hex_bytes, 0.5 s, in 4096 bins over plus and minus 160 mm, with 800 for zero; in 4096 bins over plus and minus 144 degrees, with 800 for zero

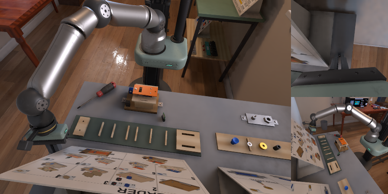R -296 580 170, 2 93 -36, -100 0 -6, 8. Camera 1359, 2 80 59, 100 -3 0

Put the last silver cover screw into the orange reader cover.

70D7075DE800800800FF2
